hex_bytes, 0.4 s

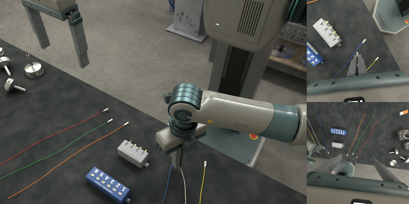R -226 419 557, 0 100 0, -83 0 55, 128. L 71 707 410, 0 100 0, 86 0 51, 5. Camera 1566, 0 74 68, 100 0 0

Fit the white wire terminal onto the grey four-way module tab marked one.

80080080080080080000097E7EE7AC8037F726FFFF
